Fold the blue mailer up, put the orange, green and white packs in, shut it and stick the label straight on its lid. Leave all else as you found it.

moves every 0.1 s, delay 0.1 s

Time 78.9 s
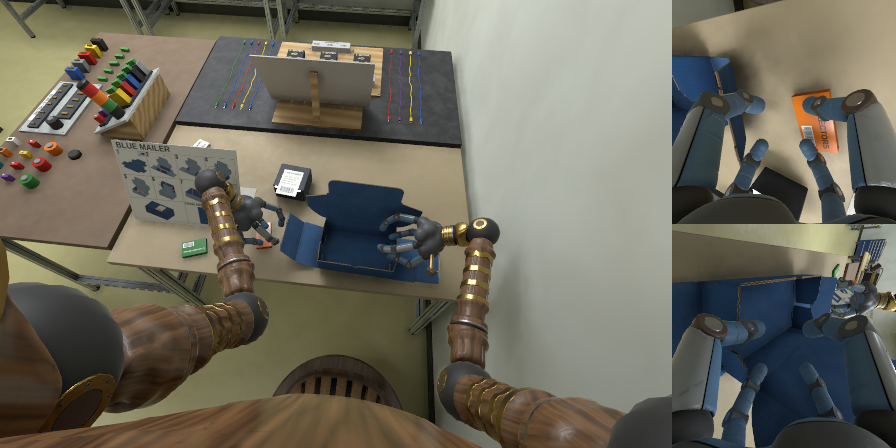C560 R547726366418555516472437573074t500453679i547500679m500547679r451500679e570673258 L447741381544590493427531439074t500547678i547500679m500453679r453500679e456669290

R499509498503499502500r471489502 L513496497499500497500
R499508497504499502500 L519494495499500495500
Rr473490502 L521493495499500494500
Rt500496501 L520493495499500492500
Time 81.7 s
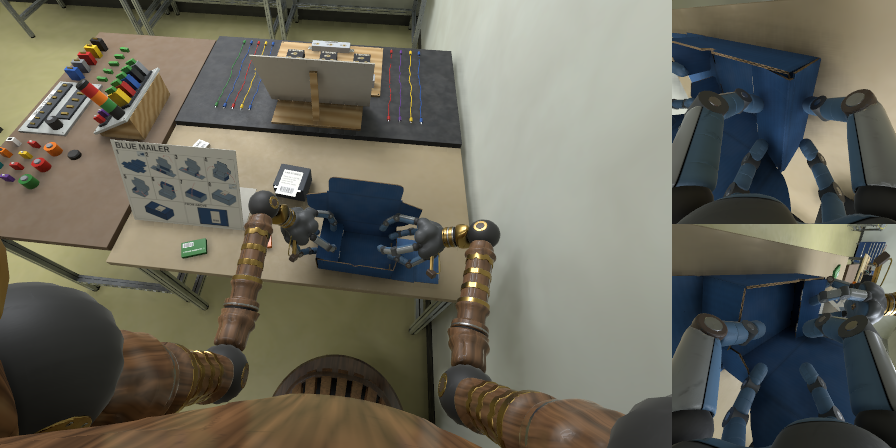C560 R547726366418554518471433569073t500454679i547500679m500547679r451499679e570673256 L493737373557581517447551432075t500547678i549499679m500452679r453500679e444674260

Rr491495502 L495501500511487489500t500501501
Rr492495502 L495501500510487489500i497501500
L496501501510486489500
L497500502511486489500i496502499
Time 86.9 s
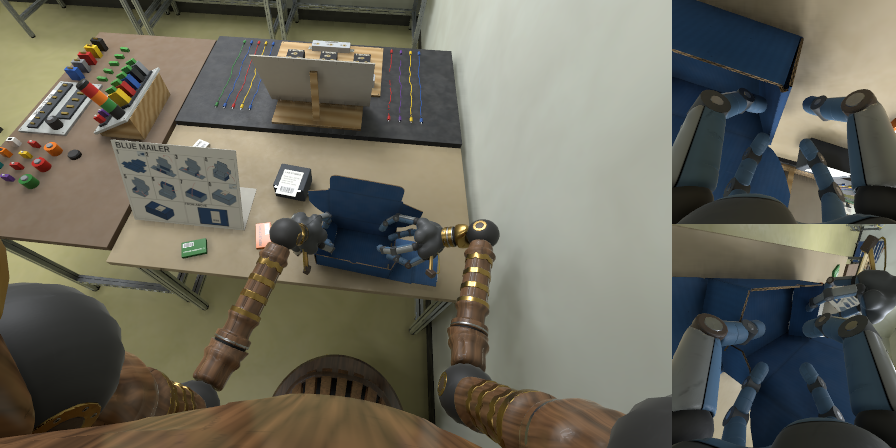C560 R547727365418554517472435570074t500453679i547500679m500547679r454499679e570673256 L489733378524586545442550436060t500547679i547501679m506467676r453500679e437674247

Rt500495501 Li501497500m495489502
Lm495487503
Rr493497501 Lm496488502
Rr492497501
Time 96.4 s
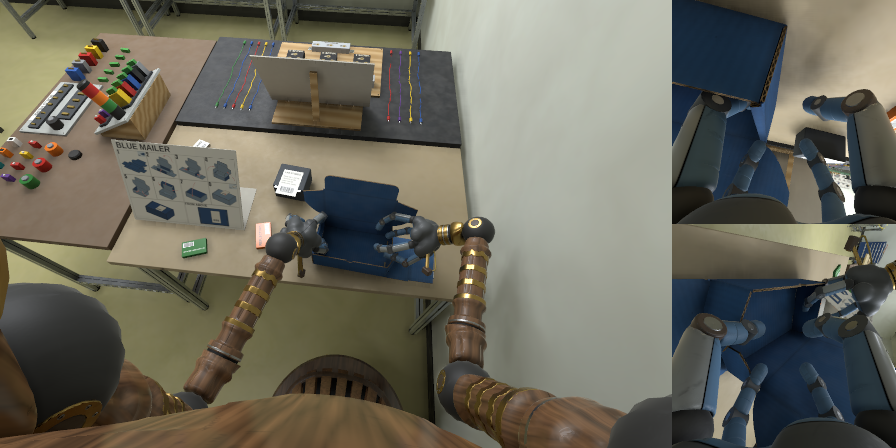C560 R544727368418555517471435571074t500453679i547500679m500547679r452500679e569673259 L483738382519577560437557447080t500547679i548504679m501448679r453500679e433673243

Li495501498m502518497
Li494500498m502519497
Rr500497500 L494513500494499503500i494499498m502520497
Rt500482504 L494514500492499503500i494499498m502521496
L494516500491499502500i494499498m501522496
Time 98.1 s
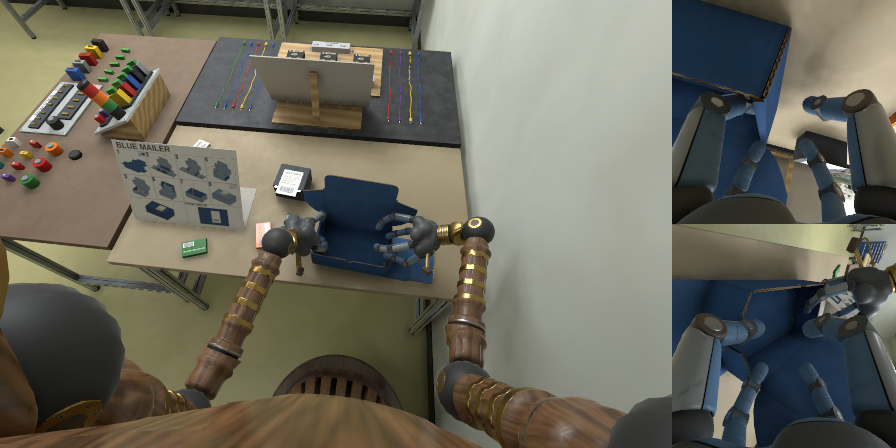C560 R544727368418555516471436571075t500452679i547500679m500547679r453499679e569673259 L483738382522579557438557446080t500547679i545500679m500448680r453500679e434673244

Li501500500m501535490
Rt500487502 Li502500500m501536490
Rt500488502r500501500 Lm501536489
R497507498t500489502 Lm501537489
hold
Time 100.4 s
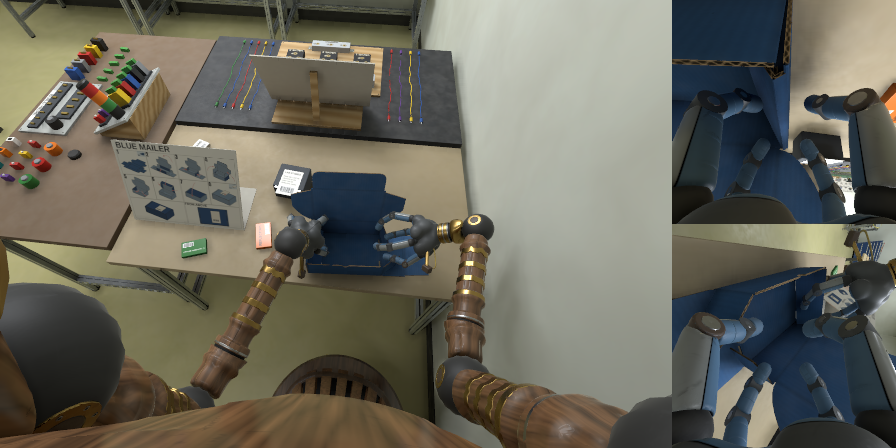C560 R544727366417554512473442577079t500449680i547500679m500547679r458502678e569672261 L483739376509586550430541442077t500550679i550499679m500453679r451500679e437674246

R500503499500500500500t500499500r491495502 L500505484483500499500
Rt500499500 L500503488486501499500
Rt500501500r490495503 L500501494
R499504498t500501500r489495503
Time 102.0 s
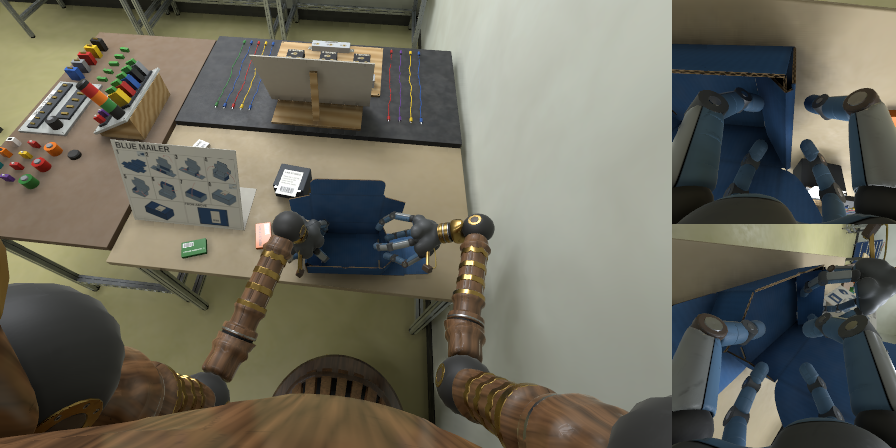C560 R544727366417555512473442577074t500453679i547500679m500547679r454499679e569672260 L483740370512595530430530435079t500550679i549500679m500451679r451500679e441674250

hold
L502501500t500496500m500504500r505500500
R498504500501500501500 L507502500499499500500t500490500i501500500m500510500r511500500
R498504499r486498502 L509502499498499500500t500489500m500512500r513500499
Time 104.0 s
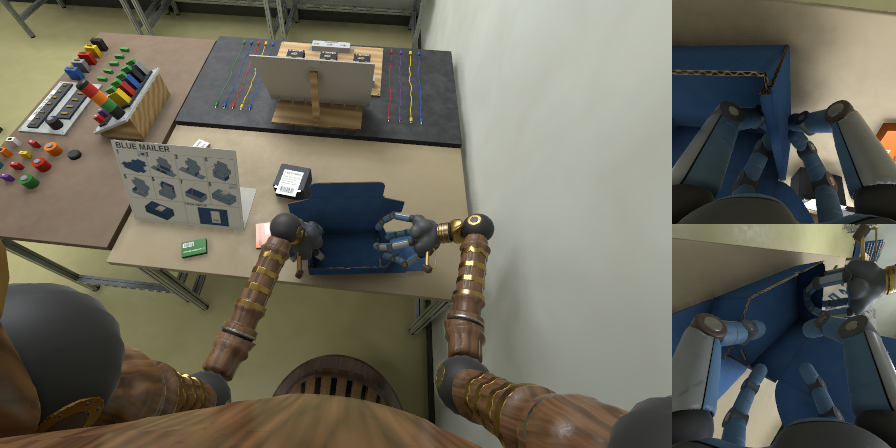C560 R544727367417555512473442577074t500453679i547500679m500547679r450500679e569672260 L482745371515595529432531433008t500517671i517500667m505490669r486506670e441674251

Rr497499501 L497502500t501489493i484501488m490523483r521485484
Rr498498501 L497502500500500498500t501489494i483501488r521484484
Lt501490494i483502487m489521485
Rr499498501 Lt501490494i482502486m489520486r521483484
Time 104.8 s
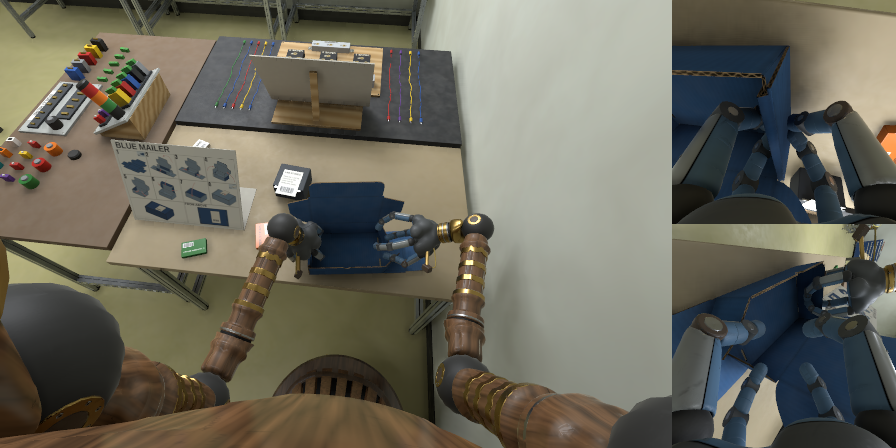C560 R544727367417555512473442577074t500453679i547500679m500547679r451499680e569672261 L482745371516594529433532433008t500517671i516499667m505489670r486505670e441674251

Rr500500499 Lt502492495m487520487r521480484
Rt500493502 Lt502492495i479503482m486520487r521479484
Rr501500500 Lt502493495i479503481
Rr501501500 Lt502493495i478503480m485519487r521478483
Lt502493496m485519488r521477483
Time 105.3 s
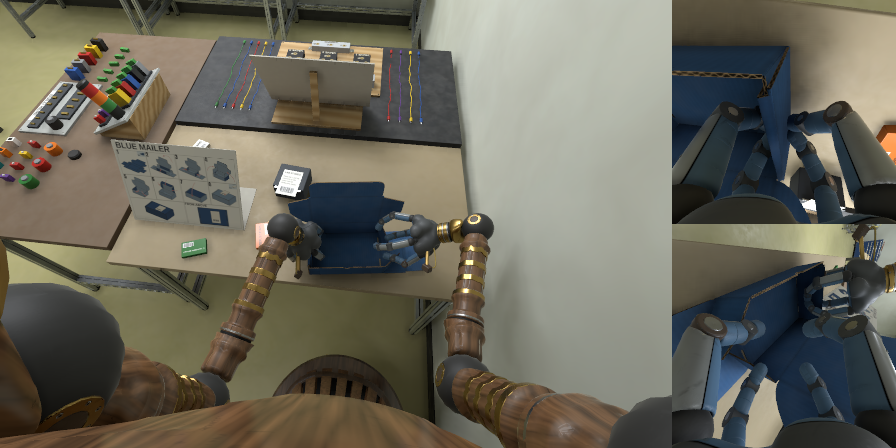C560 R544727367417555512473442577074t500453679i547500679m500547679r452499679e569672261 L482745371516594529433532433008t500517671i516499667m505489670r486505671e441674251

Rr501501500 Lt502494496i478504479m485518488
Lt502494497i477504479m484518489
Lt502494496i477504478r521477483
Lt502495496
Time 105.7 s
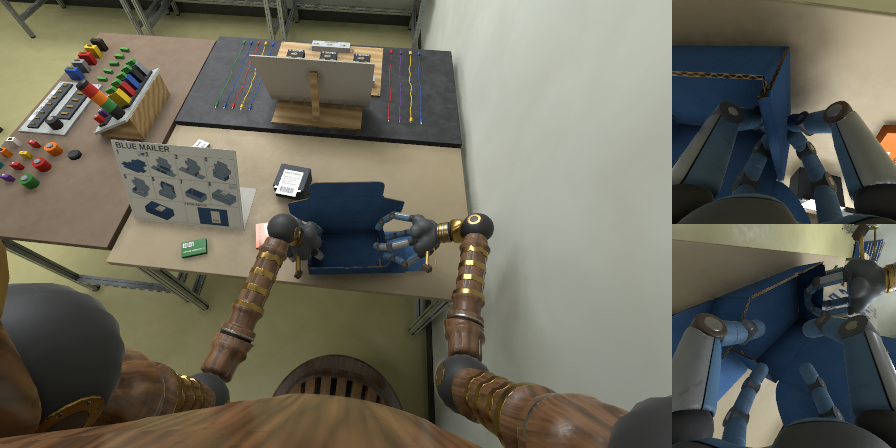C560 R544727367417555512473442577074t500453679i547500679m500547679r453500679e569672261 L482745371516594529433532433009t500516671i516498666m505488670r486504671e441674250

R499501499 Lt502495497i476504477m483518489
R500492499 Lt502495497
R503483498502499499500 Lt503495497
R507482495501500493500t500499500 Lt503495497m482517490
R510488491499500488500t500501500 L498501500500502499500t503495497i477503478
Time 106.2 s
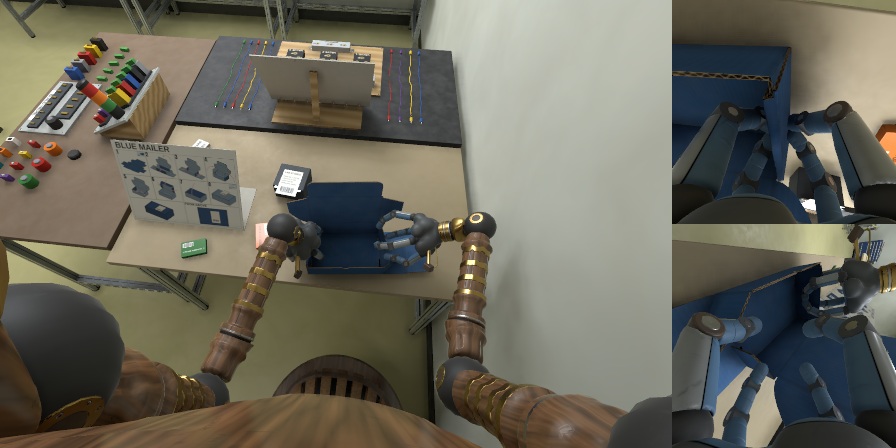C560 R546722365420559513470443576080t500447680i547500679m500547679r453500679e569673257 L481745370516594529433532433009t500517671i515499666m504489670r486504671e440674250

R511496489498499485500t500502500 L496501504500505499500t503495497m482517489
R511501489497499483500t500503499 L493501508499507498500t503495497
R511503490497500483500t500503499 L492501510499508499500t503495497m481516490
R511503489497500483500t500503499 L491501510500508499500t503495497
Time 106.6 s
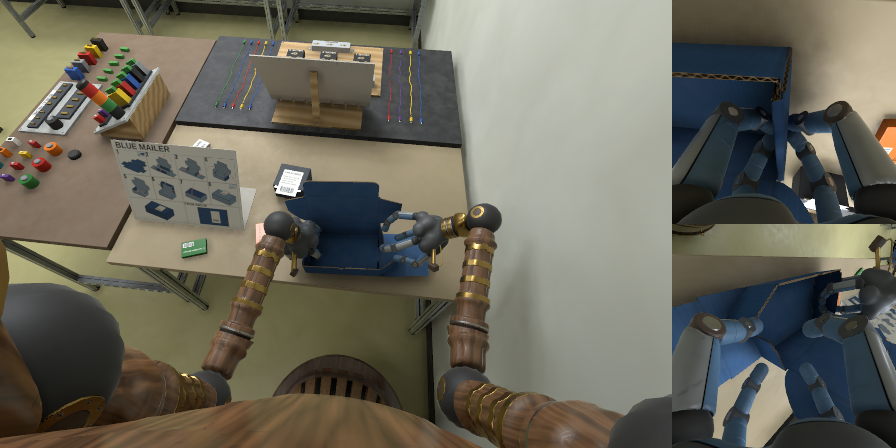C560 R550722362434575510458453578077t500450680i547500679m500547679r453500679e569674253 L479745373519594528428533438009t500517671i515499666m504488670r486503671e442674253

R510503489497499482500 L492501510500508499500t503495497
R509502489497499482500 L492501508500507500500t503495497
R509503489497500482500t500501500 L495501505500504500500t503495496
R509503489497500482500 Lt503495497
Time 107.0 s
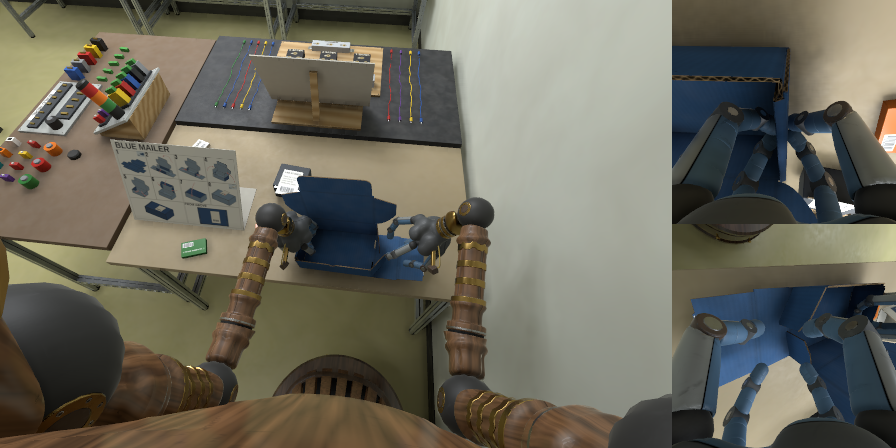C560 R556724357457590507448469579075t500452679i547500679m500547679r453500679e569674250 L477745377522594526422533447009t500517671i515498665m504488671r486503671e444675256

R508503489497500483500 Lt503495497r522478482
R507502491498500485500 Lt503495497
R504501495499500491500 Lt503495497m481516490
Lt503495497
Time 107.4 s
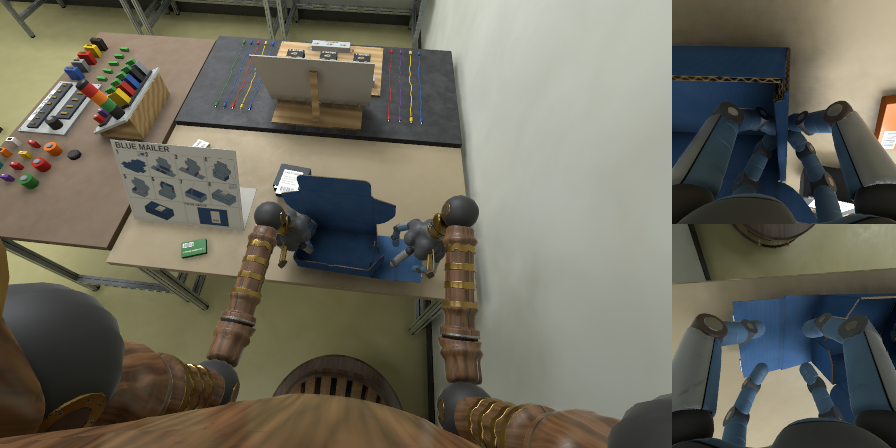C560 R560725353478598504442484580075t500453679i547500679m500547679r453500679e569674247 L477745377522594526422533447009t500517671i515498665m503488671r486503671e444675256

Lt503495497
Lt503495497
Lt503496497
Lt503496497
R500499498 Lt503496497
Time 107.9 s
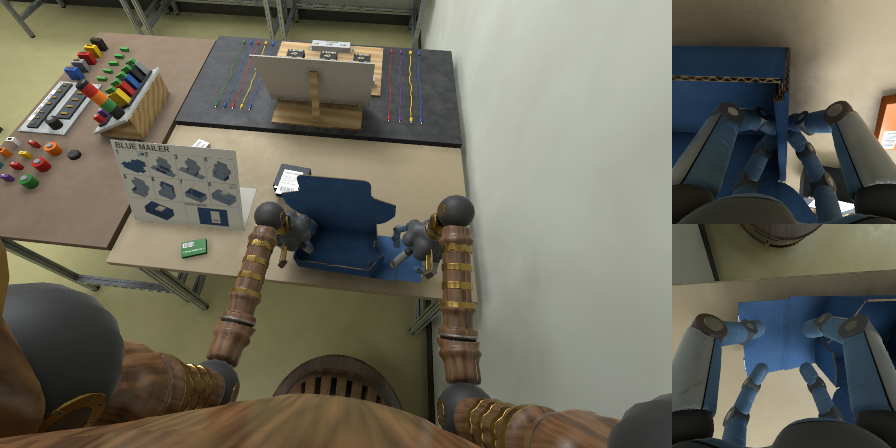C560 R561725353479598504442485580075t500453679i547500679m500547679r453500679e569674248 L477745377522594526422533447009t500517671i515498665m503488671r486503671e444675256

R500499497 Lt504496498
Lt504496498
Lt504496498
Lt504496498
Lt504496498
R501506503 L500501499500500503500t504496498r522479482
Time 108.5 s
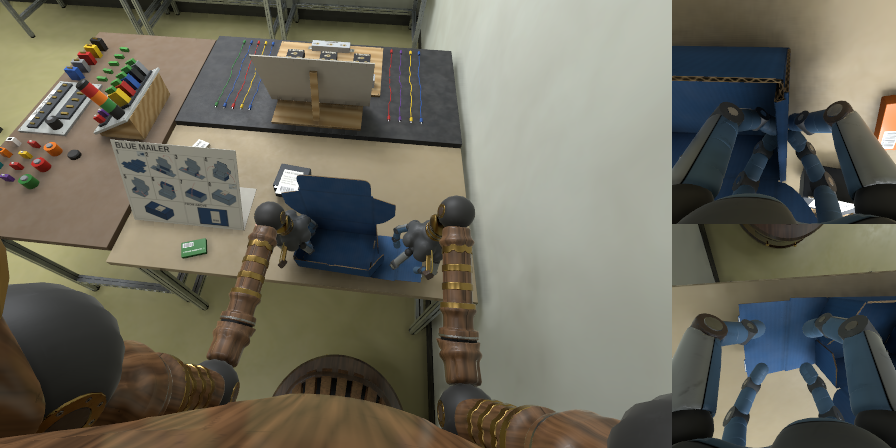C560 R561725352479598504442485580075t500453679i547500679m500547679r453500679e569674247 L476745377522594526422533447010t500517671i515498665m503488671r486503671e444675256

R502514507500499500500 L500501499501500506500t504496498
R502519508 L500501499501500508500t504496498
R501521507 L500501499501500509500t504496498
R499522504 L500501498501500507500t504496498
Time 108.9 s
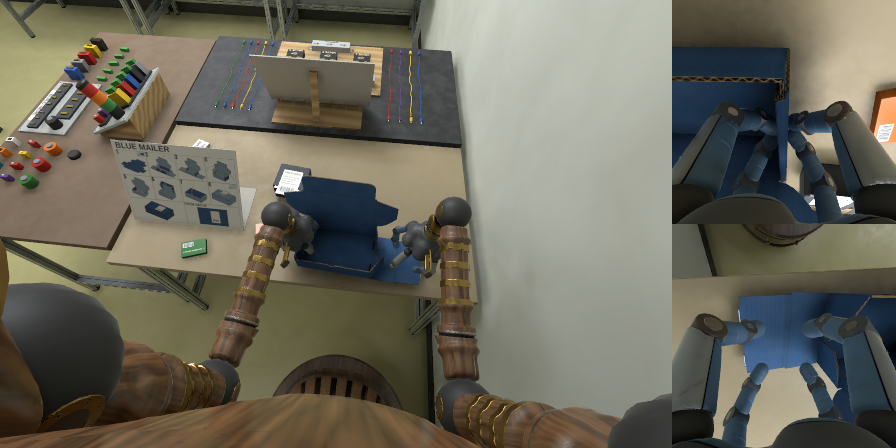C560 R561733356479598503441485580075t500453679i547500679m500547679r453500679e568674250 L476745377512596527419525448010t500517672i515498665m503488671r486503671e445675256

R498522502 Lt504496497
R499515500 Lt504496498m481517489
L499501499t504496497
Lt504496498
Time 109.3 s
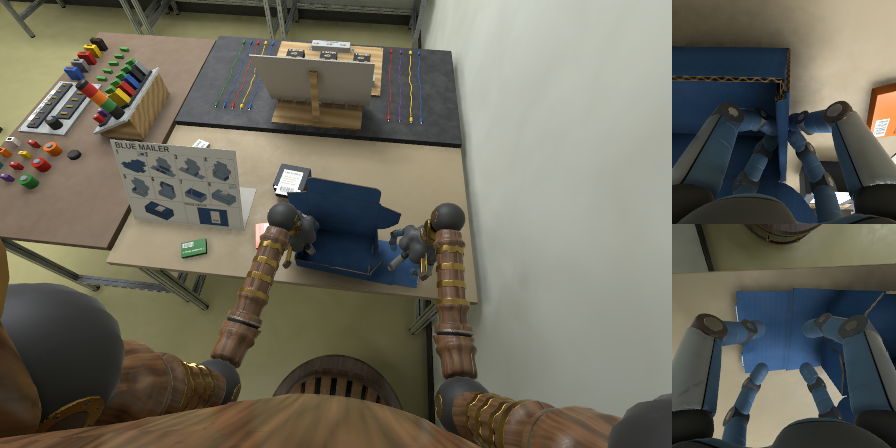C560 R561740356479598503441485580075t500453679i547500679m500547679r453500679e568674250 L477745377509596527418523448010t500517672i515498665m503488671r486503671e445675256

Lt504496498
Lt504497498
R494501499500502500500 Lt504497498i478504478
R487503497500504500500 Lt504497498
R483503498500504500500 Lt504497498
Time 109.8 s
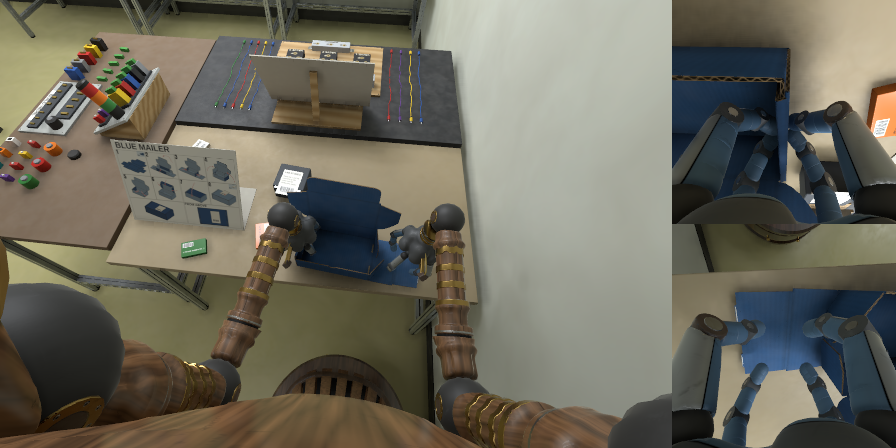C560 R558741356479598504444485581075t500453679i547500679m500547679r453500679e568674249 L476745377509596527418523448010t500518672i515498665m503488671r485503671e445675256

R483502501500503500500 Lt504497498
R484501504500502500500 Lt504497498
R484500505i501500500m500501500 Lt504496498
R486499505t500494500i507500500m500506500r494500500 Lt504496498
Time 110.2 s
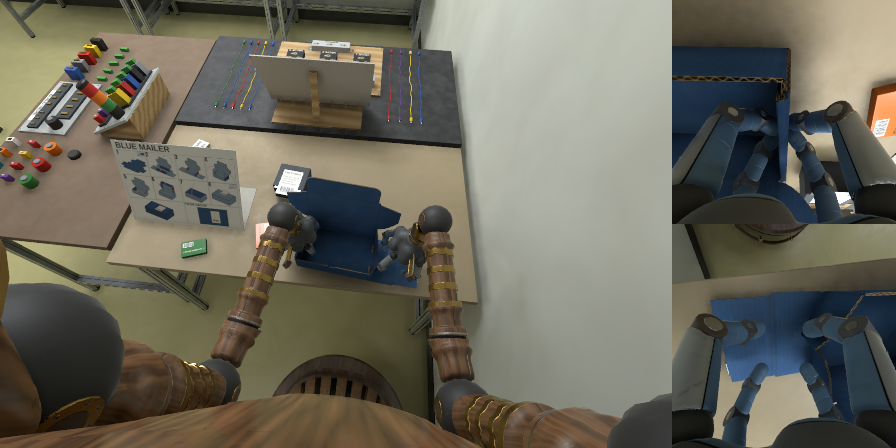C560 R551741357480598504446485583075t500453679i547500679m500547679r453500679e567674250 L476745377509596527418523448010t500518672i515498665m503488671r485503671e445675256

R488499504t500492500i509500500m500508500r493500500 Lt504496498
R489499503i509500500r493500500 Lt504496498
R489499502t500500499i504500500m500501500r500500499 Lt504496498
R489499502t500497500i508500500m500505500r496500500 Lt504496498
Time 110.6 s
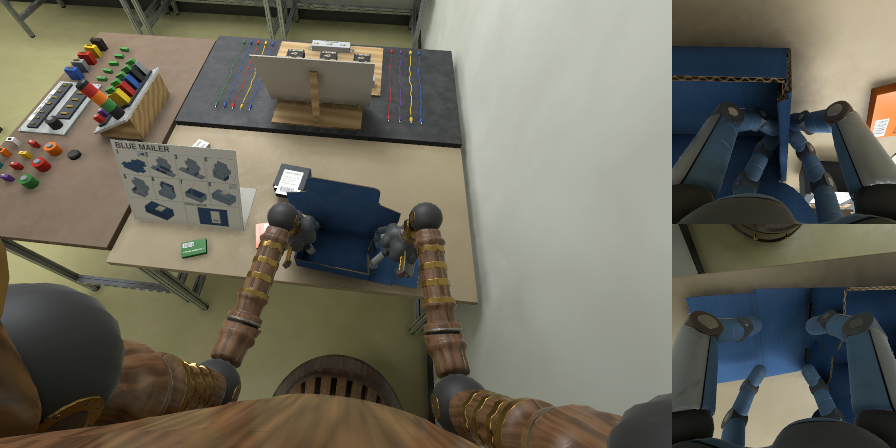C560 R546741359480598504446485583088t500446679i554499679m500553679r446500679e566674252 L476745377509596527418523448010t500518672i514498665m503488671r485503672e445675256

R489500503t500492500i513501500m500512500r491500500 Lt504496498
R490500502t500485500i521501499m500520499r485500500 Lt504496498
R492499501i520501499m500520499 Lt504496498
R494499501i516501499m500517499 Lt504496498
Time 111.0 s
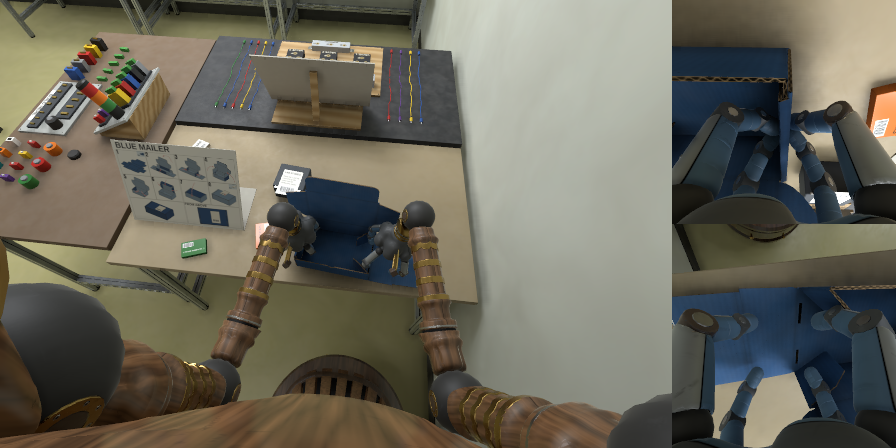C560 R542741360480598504446485583110t500436679i567500678m500565679r437500679e565674253 L476745377509596527418523448010t500518672i514498665m503488671r485503672e445675256

R495500501m500511499 Lt504496498
R495500500i505500500 Lt504496498
R495500500t500497500i504499500m500505499r496500500 Lt504496498
R495500500t500491500i508499500m500509499r491500500 Lt504496498
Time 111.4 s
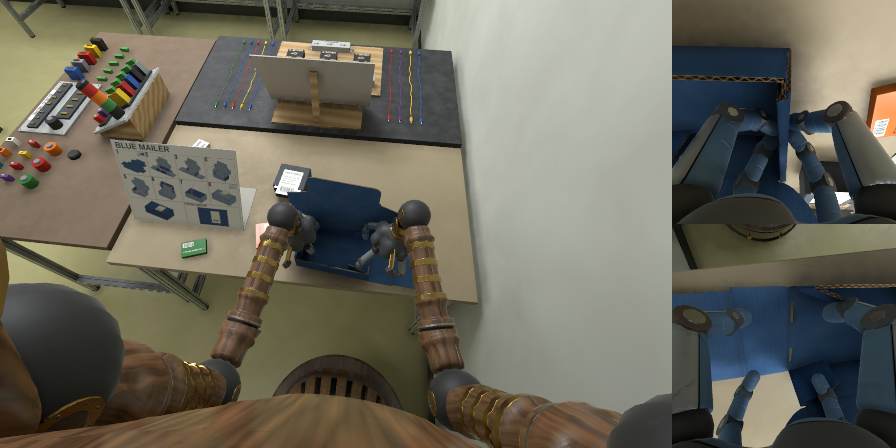C560 R540741361480598504447485583126t500431679i578501678m500577678r432500679e565673254 L476745377509596527418523448010t500518672i514498665m503488671r485503672e445675256

R496500500t500487500i513499499m500514499r486500500 Lt504496498r522479481
R496500500i512499500 Lt504496498
R496500500m500509500 Lt504496498
R497500500 Lt504497498
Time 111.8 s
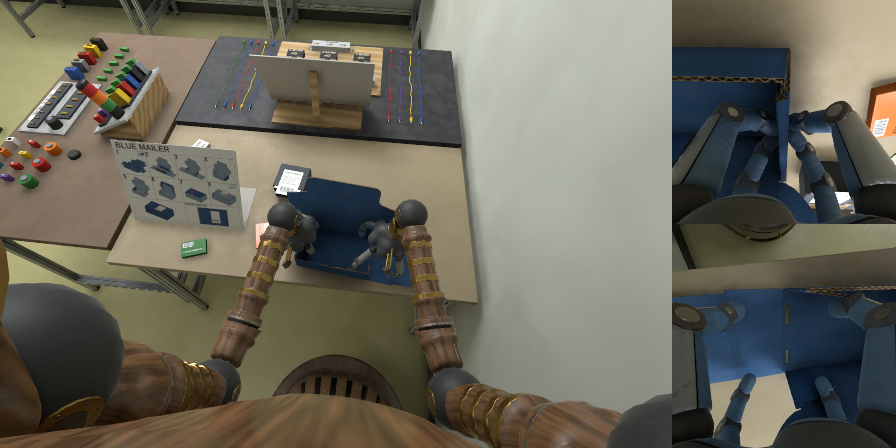C560 R538741361479598504446485583149t500419679i587500678m501587677r419500679e564673254 L476745377509596527418523448010t500518672i514498665m503488671r485503672e445675256

R497500500i504499500m499504501 Lt504497498
R498494499i503499500m498503501 Lt504496498
R502486499i502499500m498502501 Lt504496498
R504481498i501498500m497500500 Lt504496498
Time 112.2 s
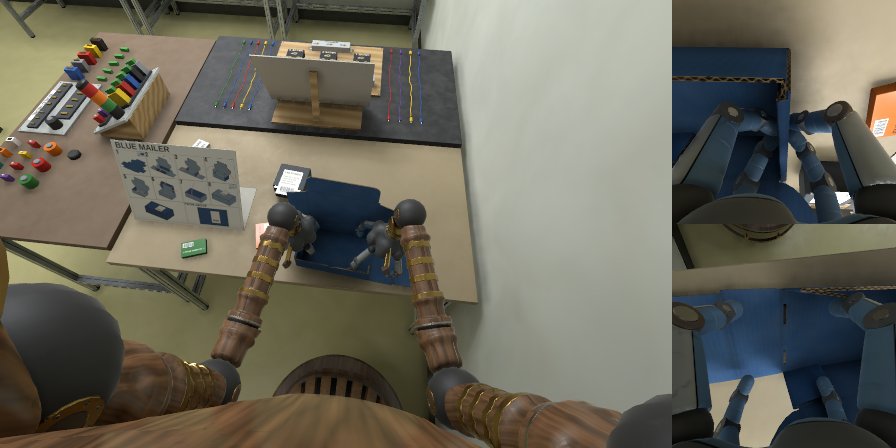C560 R538740361479598505446485583151t500418679i588500679m501589679r418500679e564673254 L476745377509596527418523448010t500518672i514498665m503488671r485503672e445675256

R505479498i502499500m498502500r501500500 Lt504496498
R504479498t500505500i494500500m500494500r507500500 Lt504497498
R502479499500500501500t500510500i488500500m501488500r512500500 Lt504497498
R498482501501500506500t500509500r512500500 Lt504497498
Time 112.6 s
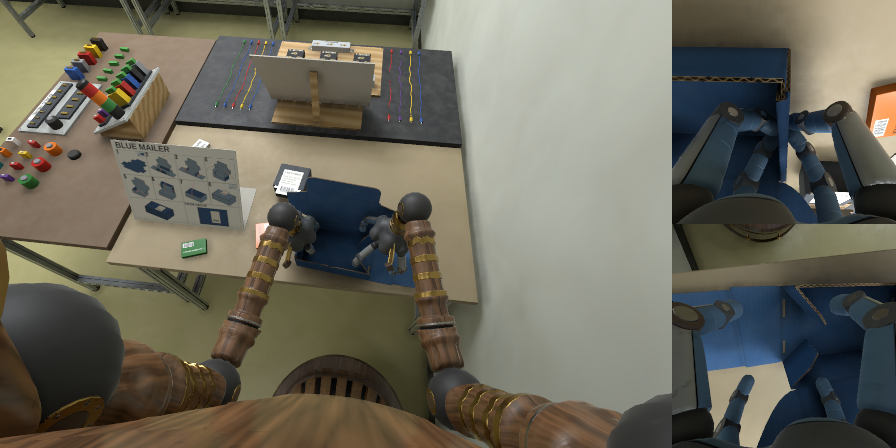C560 R539731361479598505447485583147t500420679i586500679m499587679r421500679e565673254 L476745377509596527418523448010t500518672i514498665m503488671r485503672e445675256

R495487501503500512500i488500500m500488500r512500500 Lt504496498
R494491501504500516500t500503500i488500500m500488500r512500500 Lt504496498
R494494501504499517500i488500500m500488500r512500500 Lt504496498
R495495502504500517500t500506500i488500500m500488500r512500500 Lt504497498
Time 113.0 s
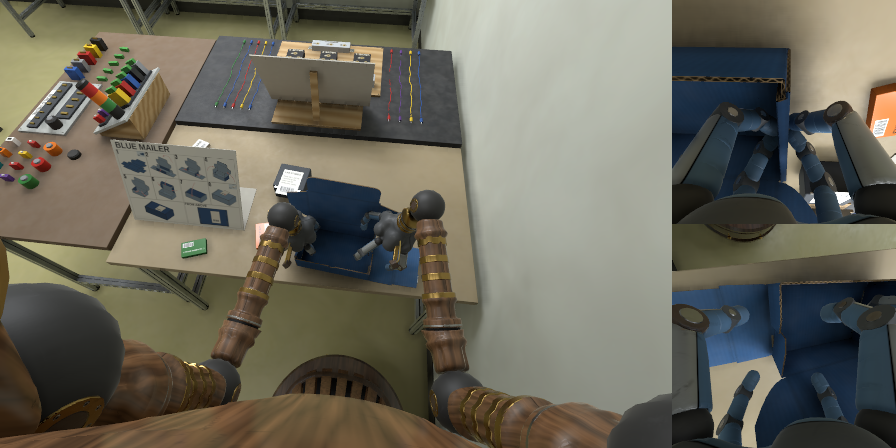C560 R536725361462592509450472582123t500428679i571500679m500571679r436500679e567674252 L476745377509596527418523448010t500518672i514498665m503488671r485503672e445675256

R494496502504500517500t500510500i488500500m500488500r512500500 Lt504497498
R494497502504500518500t500512500i488500500m500488500r512500500 Lt504496498
R495497501504500518500t500512500i488500500m500488500r505500500 Lt504496498
R495497501504500517500t500512500i488500500m500488500r505500500 Lt504496498
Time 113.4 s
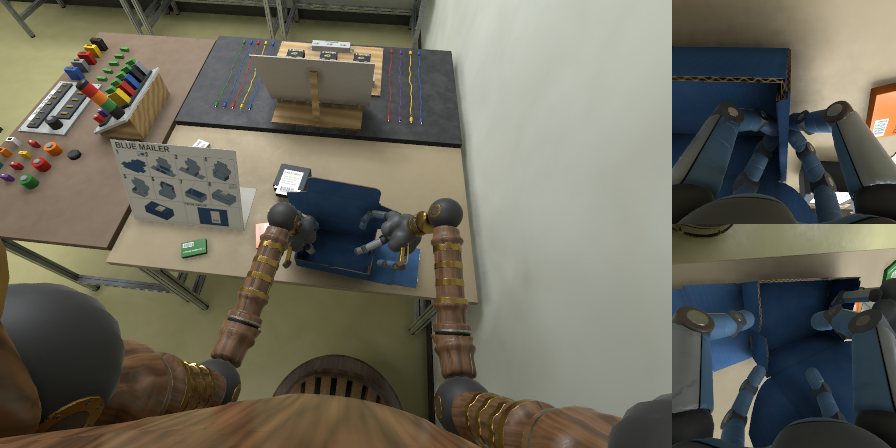C560 R533723363437577513461454580095t500441679i556500679m500556679r451500679e568674249 L476745377509596527418523448010t500518672i514498665m503488671r485503672e445675256

R496497501505500517500t500512500i495500500m500495500 Lt504497498
R495498501505500518500t500505500i495500500m500495500 Lt504497498
R495498501504500517500i499500500m500499500r501500500 Lt504496498
R498498501503500512500t500505498i490500497m500489497r509500497 Lt504496498
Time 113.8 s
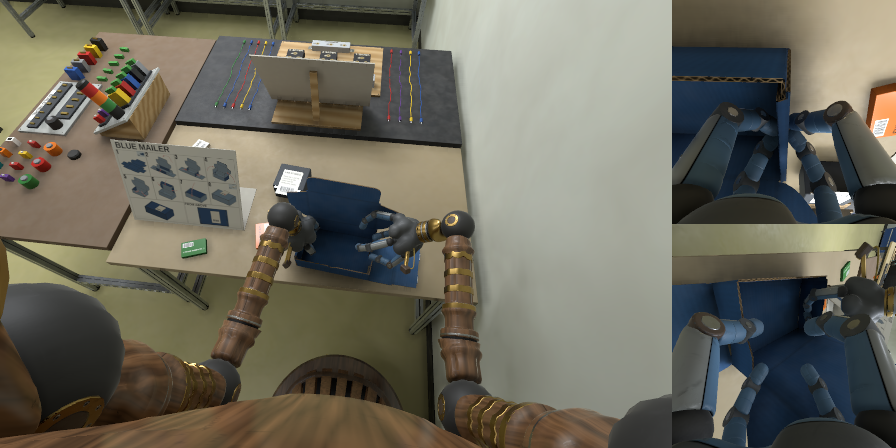C560 R530722364420557517474441577079t500450679i548500679m500549679r453500679e569674249 L476745377509596528418523448010t500518672i514498665m503488671r485503672e445675256

Rt500501500i499500500m500499500r501500500 Lt504496498
Rt500506499i492500498m500492498r508500498 Lt504496498
Rt500499501i503500501m500504501r495500501 Lt504496498
Rm500503501r496500501 Lt504497498
Rt500498501 Lt504497498
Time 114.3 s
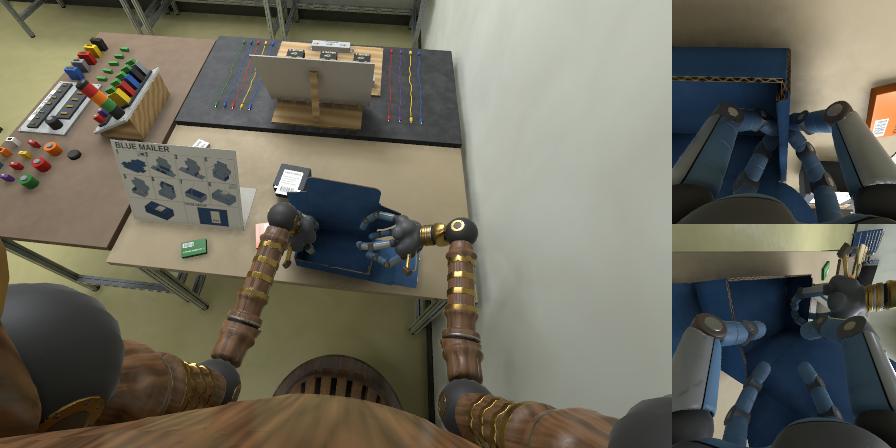C560 R530721364417553518477439576070t500454678i544500678m500544678r457500678e570674249 L476745377509596527418523448010t500518672i514498665m503488671r485503672e445675256

Lt504497498
Lt504496498
Lt504496498
Lt504496498
Lt504497498r523479481
R499503499 Lt504497498
R499507499 Lt504497498
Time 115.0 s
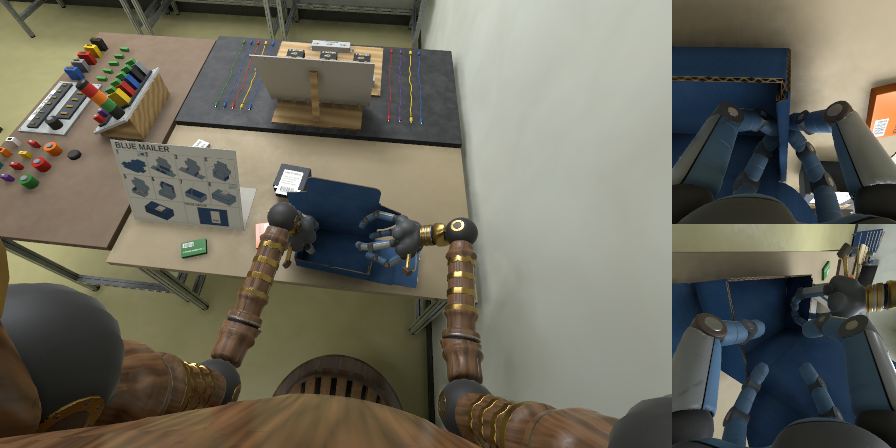C560 R529722364417553518477439576075t500453679i546500678m500547679r453500679e569674249 L476745377509596528418523447010t500518672i514498665m503488671r485503672e445675256

R499509499 Lt504496498
R500510499 Lt504497499i479504480m482516490r522479482
R500510499 Lt504498499i480504482m482515491r521480483
R499510500 Lt504498499i481504483m483514491r520480484
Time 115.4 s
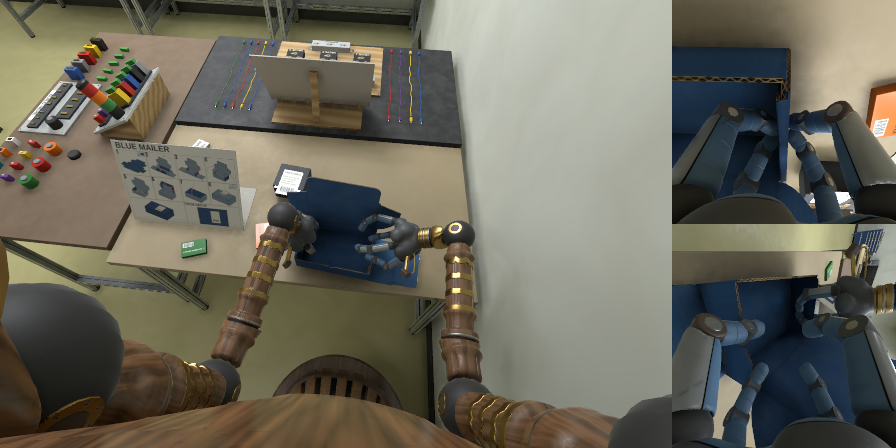C560 R529726364417553518477439576072t500455678i546500678m500547679r453500679e569674250 L476745377509596528418523447010t500518672i514498665m503488671r485503672e445675256

R499508499 Lt504499499i483504485m483513492r518480485
R500506498t500495501 Lt503499499i484504486r518480486
Rt500493502r495497502 Lt503499499m484512492r517481486
R500505498t500491502r494496502 Lt503498499m484513492r518481486
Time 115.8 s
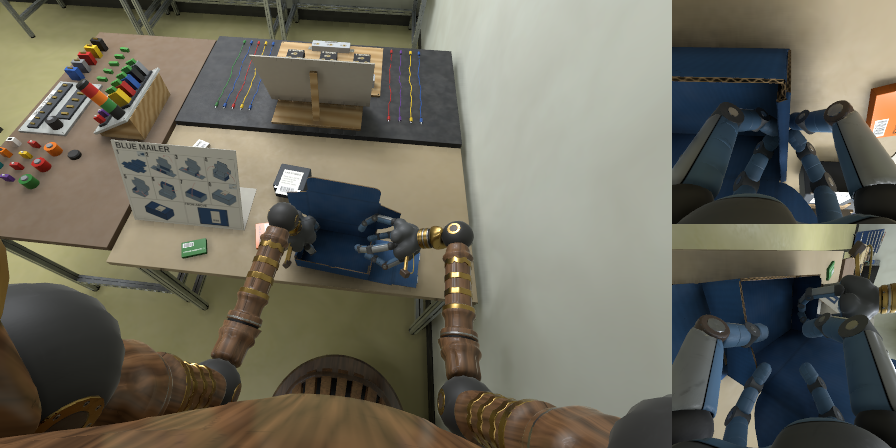C560 R529727365418554518477439576069t500459677i546500678m500547679r457502678e569674251 L476745377509596527418523447012t500519672i514498664m502488671r485503672e445675257

Rt500490503r493496502 L499502498499500497500t503497499i483504485m484516489r519480485
Rt500489503r492496502 L498503497498500493500t503497498i483504484m484518487r520480484
Rt500488503r491496502 L497504497498500491500t503497498m484516489
Rt500488503r490496502 L496505496498501491500t503498499i483504485m484514492
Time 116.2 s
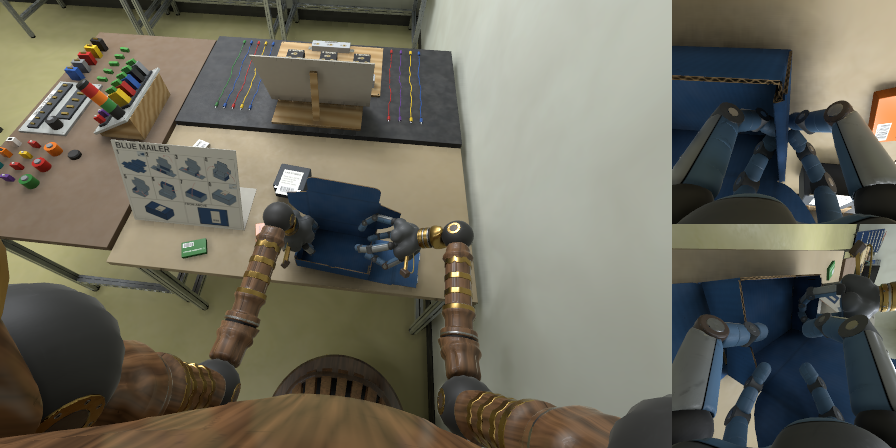C560 R529727365418554518477439576070t500457678i546500678m500547679r457501678e569674251 L476745377517595526420529447012t500518672i514498664m502487672r484502672e445675256

Rt500487503r490496502 L497505495498501493500t503497499i482504484m483517490r521481484
Rt500487503r489496502 Lt503497499i481505482m483521486r522481483
Rt500486503r488496503 Lt503498499
Rt500486503r487496503 Lt503499499i482505484m483518488
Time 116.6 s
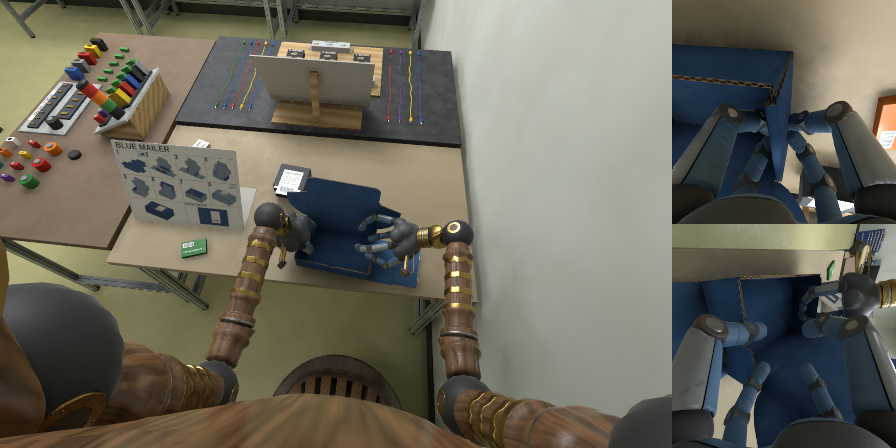C560 R529727365418554518477439576072t500455678i546500678m500547679r457499678e569674251 L476745377522594526422533447013t500518672i514496664m502485673r483501672e444675256

Rt500485503 Lt503499500i483505485m484517489r521482485
Rr486497503 Lt503499500
Rt500485503r485497503 Lt503499500i484505486r520482485
Rt500484504r484498503 L499504497t503503502i492505494m486511494r513484491
Lt502507503i501505501m489505497r506487496
Rr484498503 L499503498t501509504i509505505m492501500r500489500
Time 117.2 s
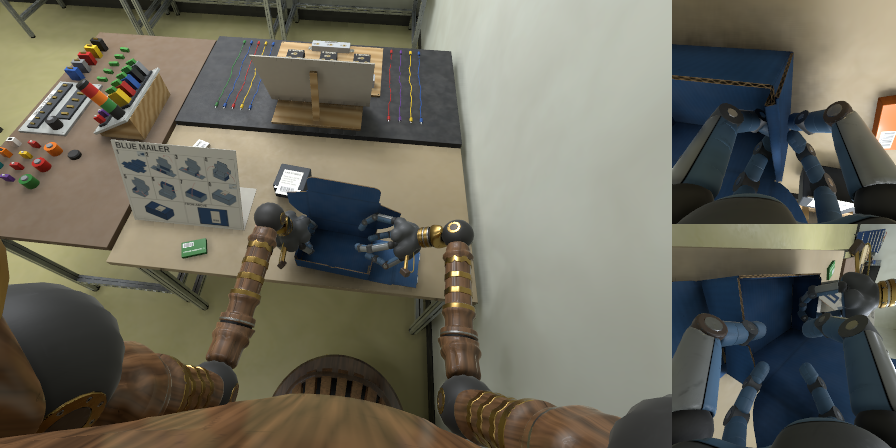C560 R529726366418554518476439576073t500454679i546500678m500547679r455499678e569674251 L476745377522594526422532447016t500520674i514496665m501485673r483501672e444675256

Rt500485503r485498503 Lt501508503i514505508m494498501r497492502
Rt500485503r485497503 L499502500t500503501i518503510m499500500r497500502
L500500501t500502500i515500507m499500499r496502501
Lt500501500i510499504m500499500r496503501
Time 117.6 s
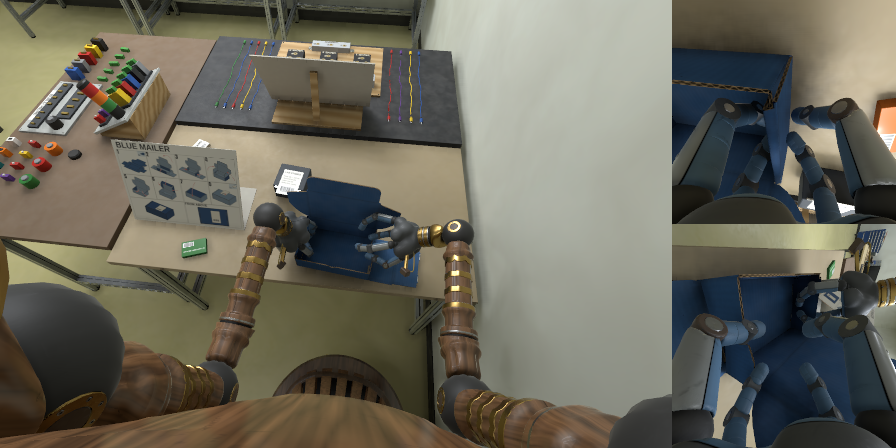C560 R530726366418554518476439576074t500454679i546500678m500547679r453501679e569674251 L476746376522594525422533447026t500527676i529500674m501482675r480498674e444675256

Rt500485502 Lt500499500i502500501m499501500r499501501
Rr486496502 Lt500499501i500500501m498501501
Rt500485502 Li500500501m498501501r501500501
Li501500501r500500501
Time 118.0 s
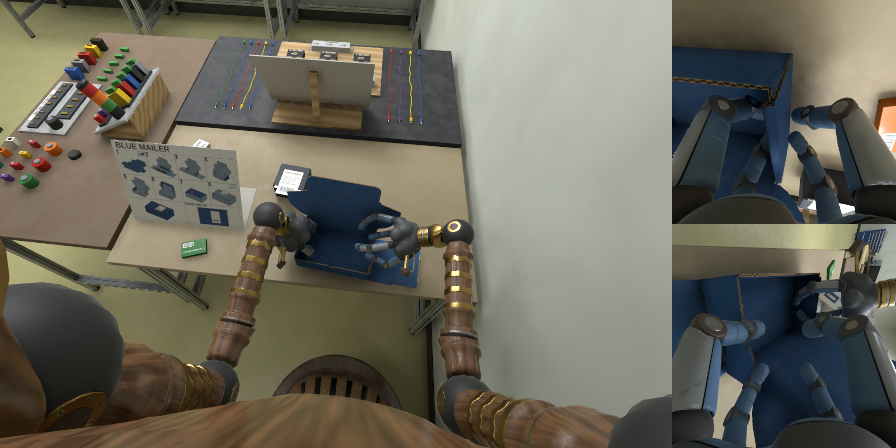C560 R530726366418554518476439575074t500453679i546500678m500547679r453501679e569674251 L476746376523594525422533447026t500527677i535500677m502481676r478500676e444675256

Rt500485503r486495502
Lt500499500i499500500
Li499500500r501500500
Rr487494502
R499509495499501502500 Lm498502500
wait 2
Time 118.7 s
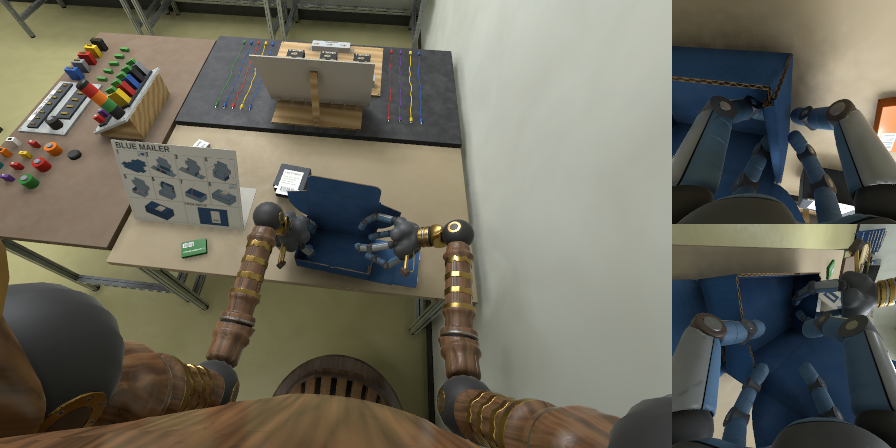C560 R530726366418554518477439576075t500453679i546500678m500547679r453501679e569674251 L476746376523594525422533447025t500526677i534500677m501481677r478500676e444675256

hold
Rr487493502
hold
R499509495499500501500
hold
Rt500486503
Rr487493502
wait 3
Rt500487502
hold
Rr488493502
hold
hold
Rr488492502
Rt500487503
Rt500488503
hold
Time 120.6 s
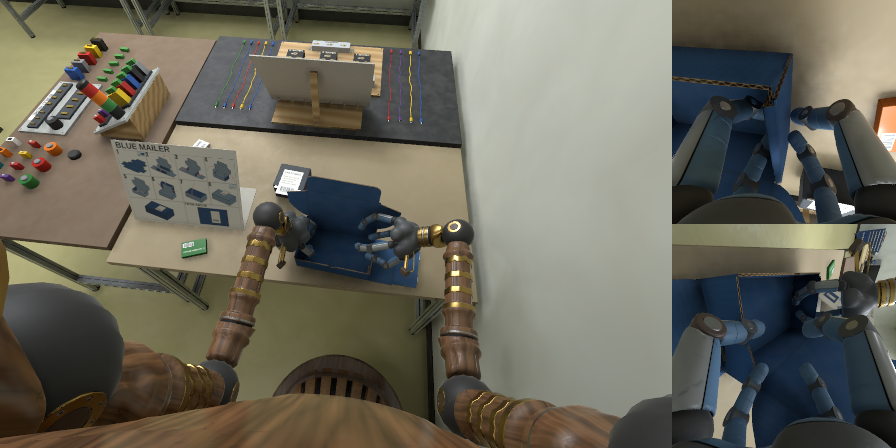C560 R530726366418554518477439576075t500453679i546500678m500547679r453500679e569674251 L476746377523594525422533447025t500526677i534500677m501481677r478500676e444675256

Rt500488502
hold
Rt500488502
Rt500489502
hold
Lm499502499
hold
hold
hold
Rt500489502
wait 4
Rt500489502
hold
hold
hold
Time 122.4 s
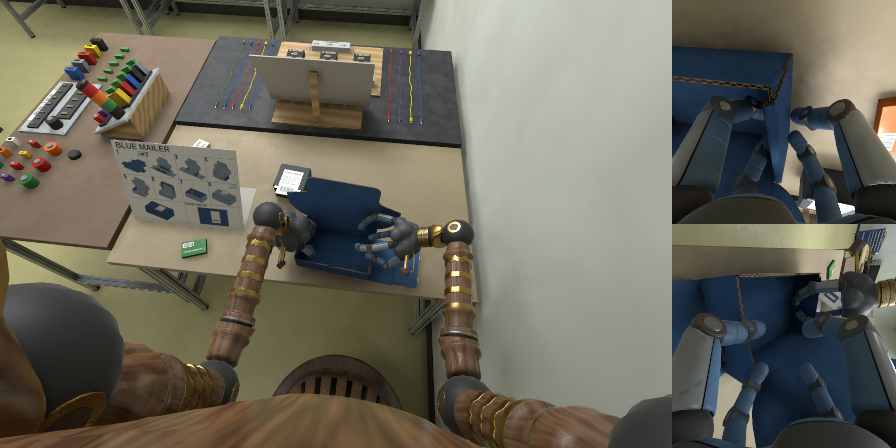C560 R529726366418554518477439575074t500453678i546500678m500547679r453500679e569674251 L476746377523594525422533447025t500526677i534500677m501481677r478500676e444675256

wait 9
R499508495500500501500
R499507495501500501500 L501500499t500502501i500500501m499497500r497500501
R499507495t500489503 Lt500506502i500500502m499489502r491500503
R499508495500501501500 L501500499t500508502m499485502r488500503
L502500499t500507501m498486502
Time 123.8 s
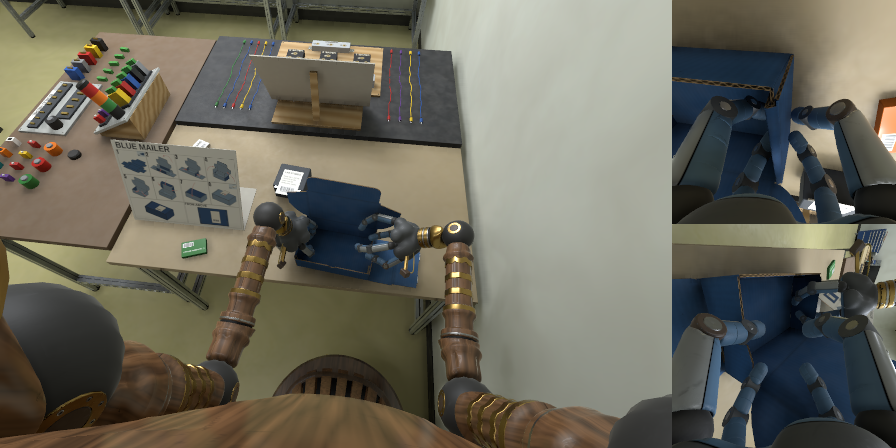C560 R529726365418554520477437574073t500454679i546500678m500547679r452499679e569674250 L476746376523594525422533447039t500531678i535500678m502473678r472500678e444675256

L502500498m498490501
Rr488495502
L501500499m500499500
L502500499m500501500
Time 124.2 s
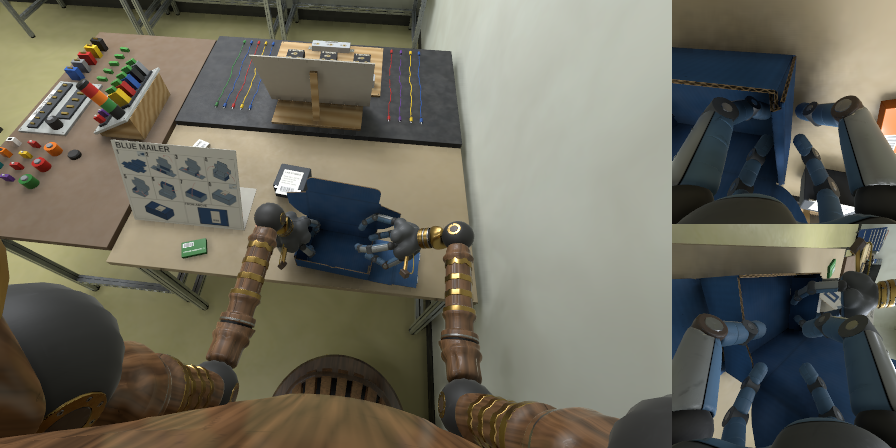C560 R529726365418554520477437574073t500454679i546500678m500547679r452499679e570674249 L477746376523594525422533447052t500535679i535499679m500463679r466500679e444675256

Lm500502500
Rr489496503
L500500499i500501501
Rt500488502
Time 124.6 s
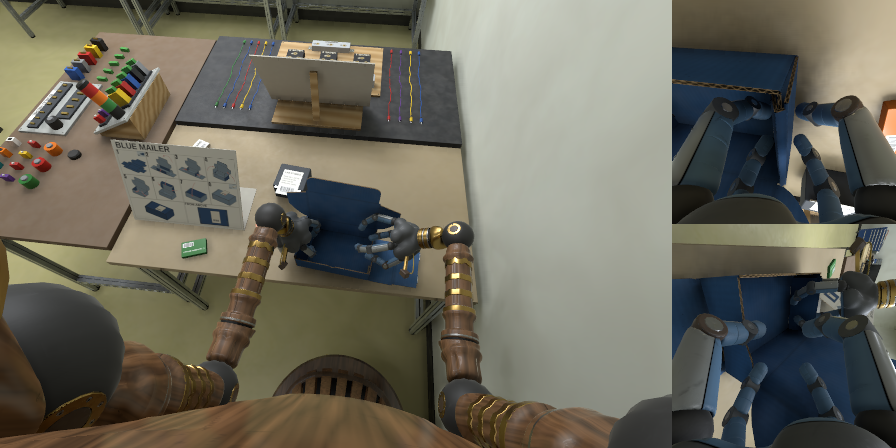C560 R529726365418554520477437574073t500454679i546500678m500547679r453499679e570674249 L477746376523594525422533447050t500535679i535499679m500465679r466500679e444675256

Rr489496502
Rt500487503
Rt500487503 Li499502499
hold
Rt500487503r489496501
Rt500486503
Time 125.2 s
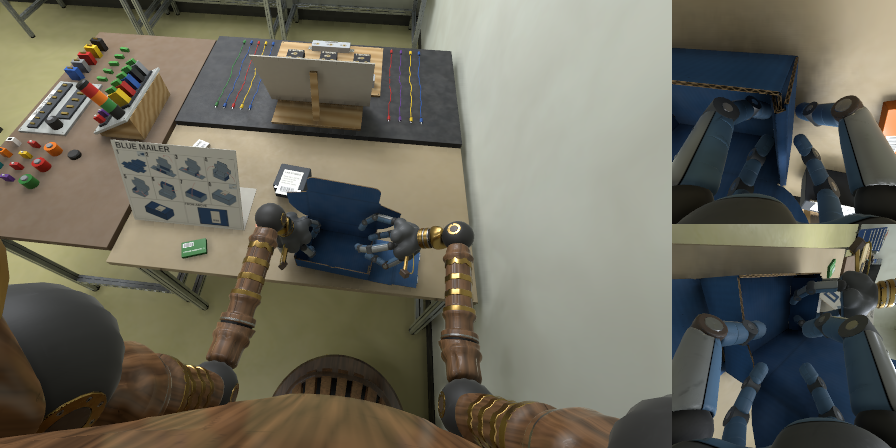C560 R529726365418554520477437574073t500454679i546500678m500547679r453499680e570674249 L477746376523594525422533447050t500535679i535500679m500465679r466500679e444675256

hold
Rr490496501 Li499501500
L499499499
hold
Rr490497502
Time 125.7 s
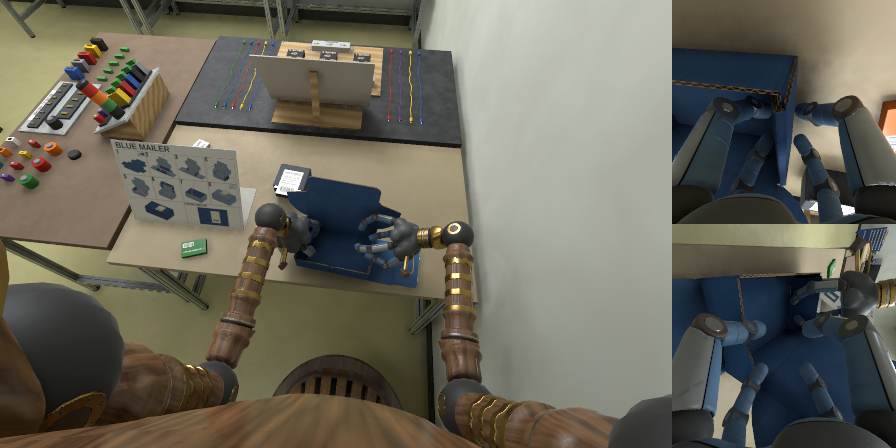C560 R529726365418554520477438575073t500454679i546500678m500547679r452500679e570674250 L477746376523594525422533447050t500535679i535500679m500465679r466500679e444675256

Li498501499
Rt500486502
Rr491496502
R499507495501500501500
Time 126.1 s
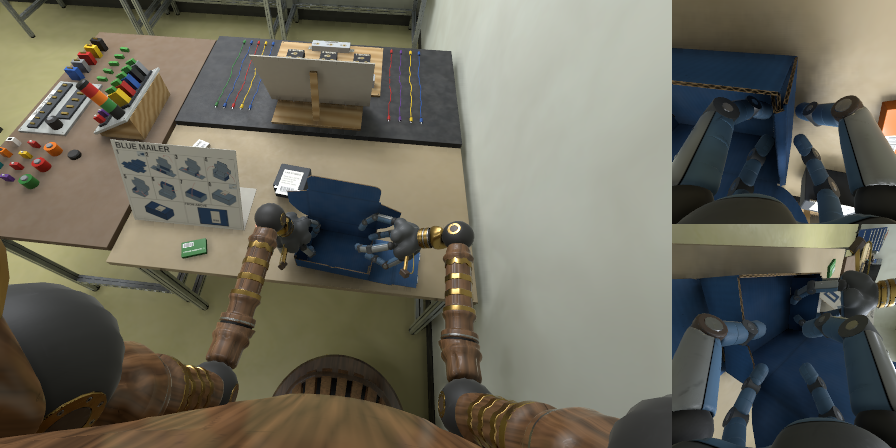C560 R529726365418554520477438575073t500454678i546500678m500547679r452501679e569674250 L477746376523594525422533447050t500535679i535500679m500465679r466500679e444675256

R499508494505500500500t500485503
R498509493507500500500
Rr493495502
hold
